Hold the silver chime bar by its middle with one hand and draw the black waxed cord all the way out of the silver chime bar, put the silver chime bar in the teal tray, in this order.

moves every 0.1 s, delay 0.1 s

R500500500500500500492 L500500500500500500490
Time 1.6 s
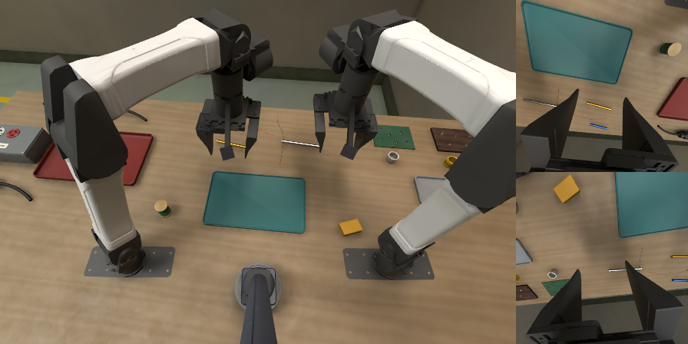C558 R545618338499600498400499499075 L482618335500600498400500502075

R497502507501494500500 L499500500501501496500
R492506518502485500487 L498499501501504490482
R487511531502475501500 L496500501502506483500
R483516543503466501492 L494497502504508477491
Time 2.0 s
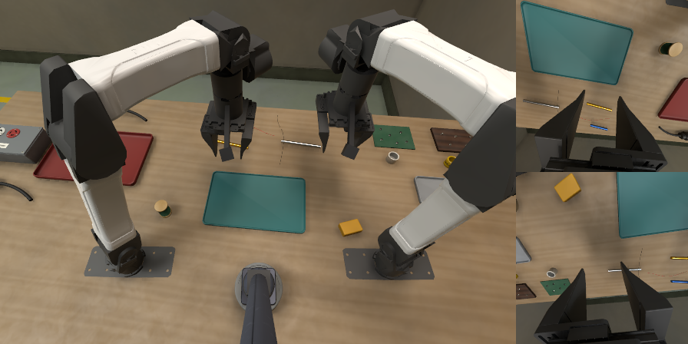C558 R544618340500600498400499492060 L482619334503600497400504503055

R481521550504460501500 L495494503505509472500
R481523551504457501493 L498493503506511470490
R482524551504456500500 L501494503506512469500
R483524552503455500500 L501496503507513469500
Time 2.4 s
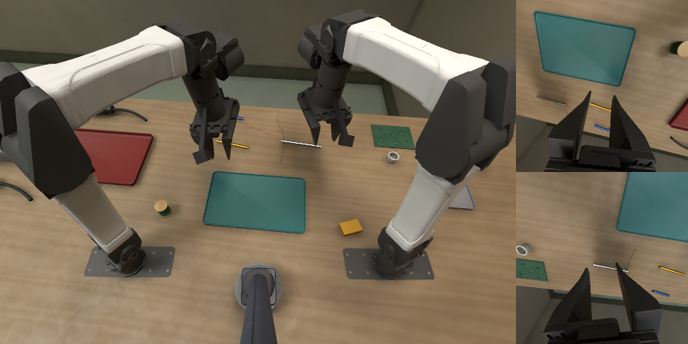C558 R539623351499600499407499464045 L478618334522598500403522507036

R484526551503455499500 L501495503507514469500
R486527549503454499500 L501494502507514469500
R487530547503454499500 L500493502508514469500
R488533544503454499500 L500492502508514469500
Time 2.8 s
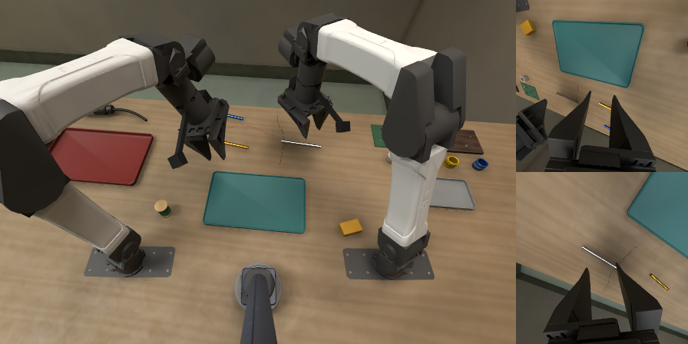C558 R534630364499600500427499431045 L475619335545589500412544516036

R490537537502454499500 L499492501508514469500
R493541528500454498500 L499491501508513469500
R495538519500458498500 L499491500507513469500
R497532512500465498500 L498492499506513469500
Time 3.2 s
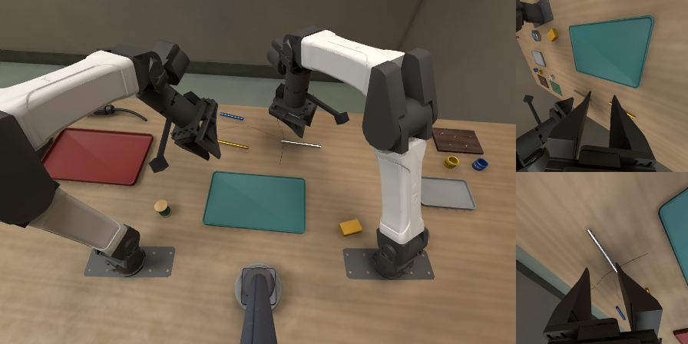C558 R532640373500600500459500409045 L473619335565576499426563525036

R499525507500475498500 L498492497505513469500
L498493494503513469500
L499494493501512471500
R500510504500494498500 L500496492500510475500
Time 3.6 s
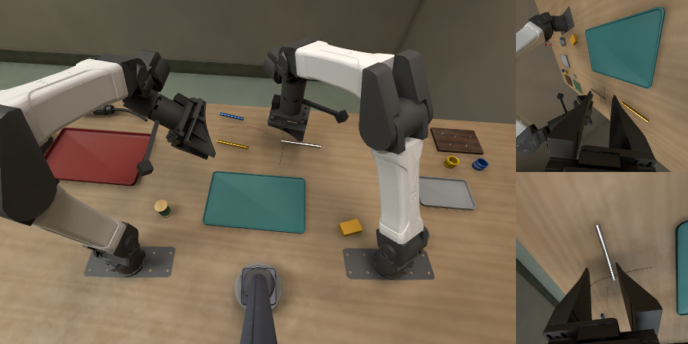C558 R531645374500600500480500402045 L471617335581558495446578533036

L501496492499507481500
R501509500499497498500 L501495493500505486500
hold
hold
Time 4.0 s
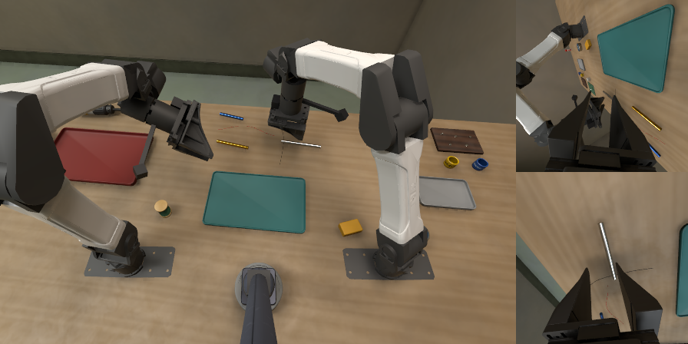C558 R531645375500600501483501401045 L471617334589544489462585537036

R500509499499498498494
R499512496500497499500 L500501498497500498500
R498515493501495499495 L499503498497499500500
R497522489501494500500
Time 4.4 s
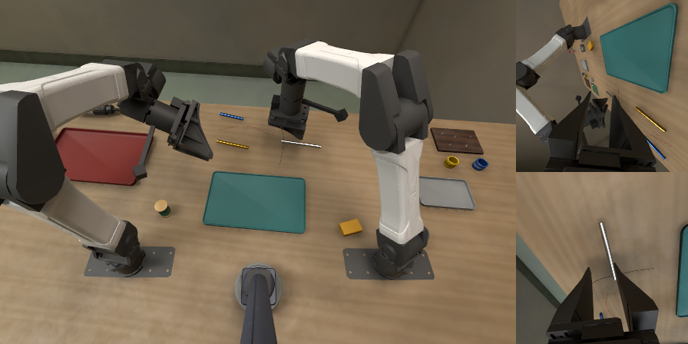C558 R531646375500600501483501401034 L471616334590543488464585538036

R496523490502494500494
R496519495503494501500
R496513501
R496506505505496502500
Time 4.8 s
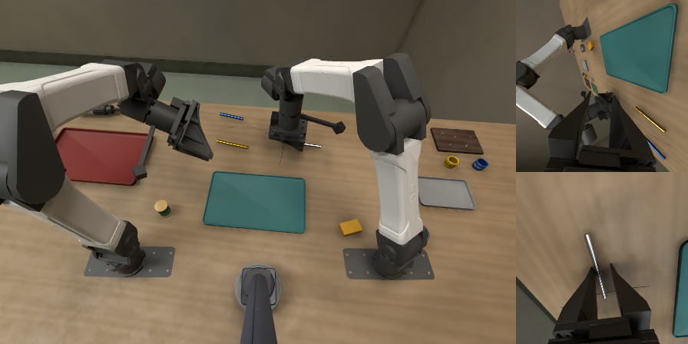C558 R531654370502600497488498401028 L471616334589543488464585538036

R496505505504497502472
hold
hold
hold
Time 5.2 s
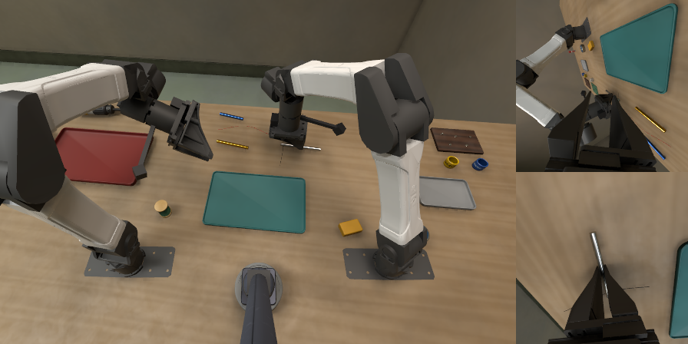C558 R531654369502600498489498401009 L471616334589543488464585538036

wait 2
L506505500497500498500
L518507504497502494500
R497498507504500503500 L534511509498503489500
R498487505504503506500 L551514516499505484500
R499468503505506509500 L563516520501506481500
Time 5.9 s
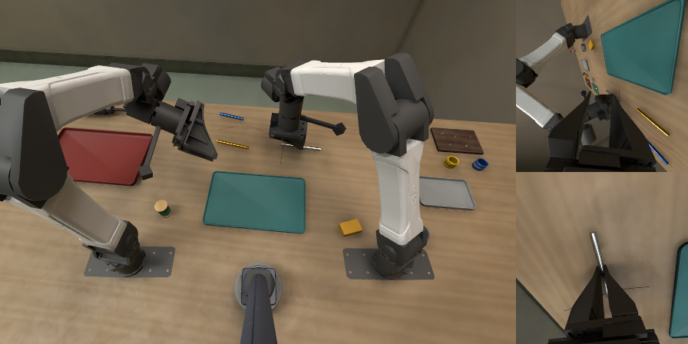C558 R531654369501600498489498401009 L475618334591540486468587537036

R499444501507509513500 L569516525502506479500
R505427492507512514500 L571514528504505477500
R513423478505512514500 L571513529505506476500
R519432469505512514500 L570508528506506475500
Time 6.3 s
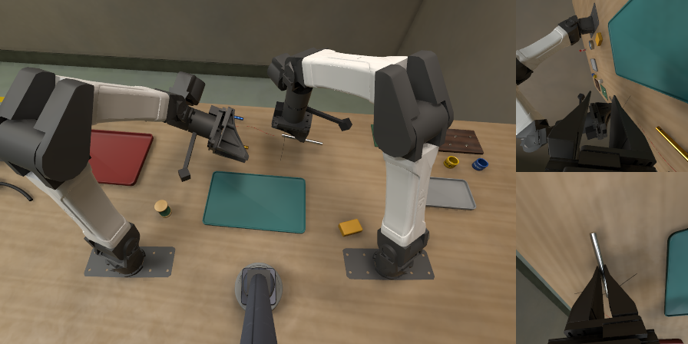C558 R533640369491599505481503402009 L496627340595524479485591538036

R522451463505511514500 L567498526509506473500
R523473461503510513500 L559489520510505474500
R520490465501508510500 L549482514510504476500
R512498478501506508500 L535476509510502480500
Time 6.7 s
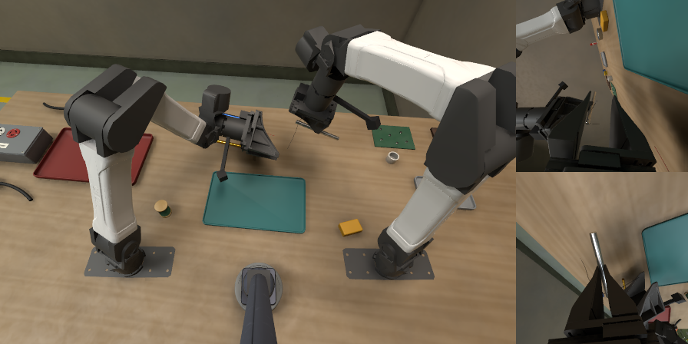C558 R539627360481597512473506404009 L512633345597509476501592540036

R504500490
L511482503
hold
hold
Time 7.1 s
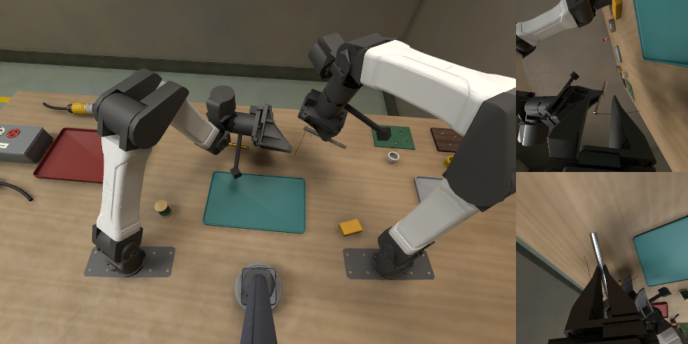C558 R541628356478597512469505405009 L518628346597498475514588546036

hold
R499497500
hold
hold
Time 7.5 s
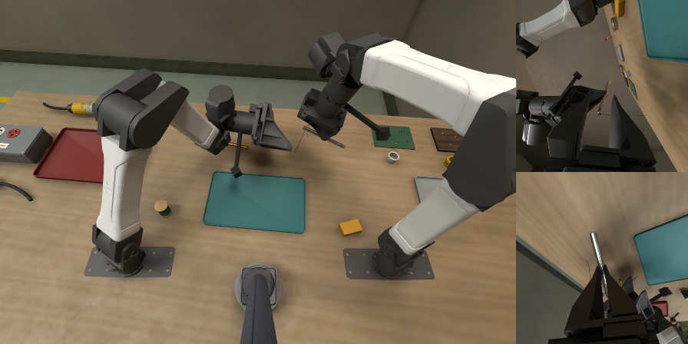C558 R541628356477597512469505405009 L518627346597497475515587547036

hold
hold
hold
hold
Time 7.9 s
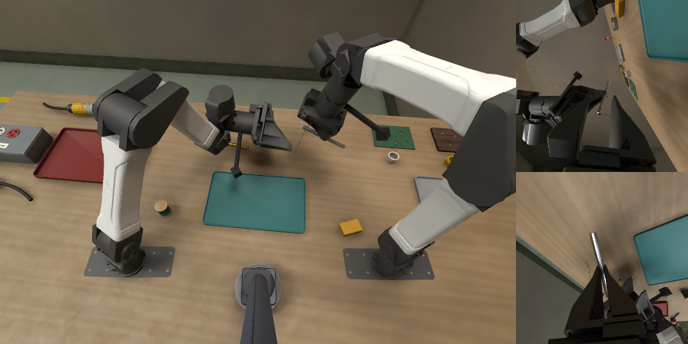C558 R541628356477597512469505405009 L518627346597497475515587547036

hold
hold
hold
hold
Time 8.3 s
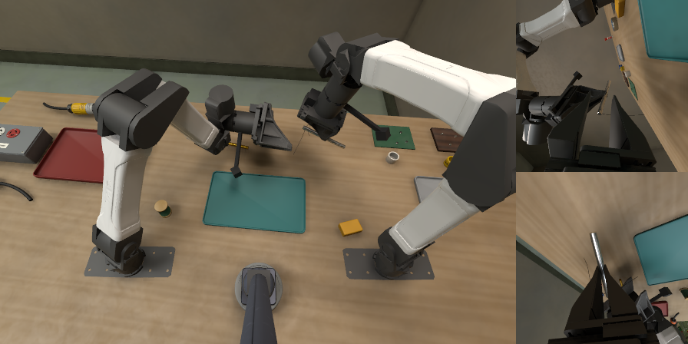C558 R541628356477597512469505405009 L518627346597497475515587547036

hold
hold
hold
hold
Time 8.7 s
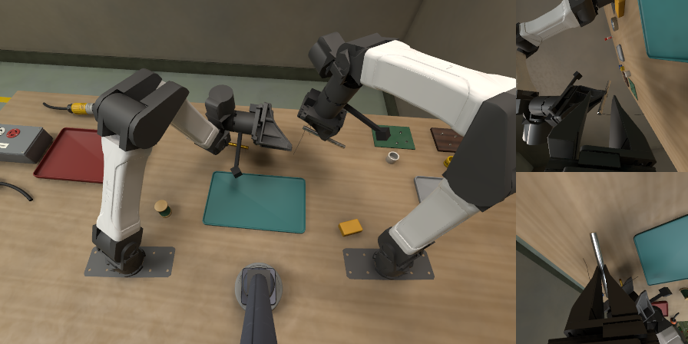C558 R541628356477597512469505405009 L518627346597497475515587547036

hold
hold
hold
hold
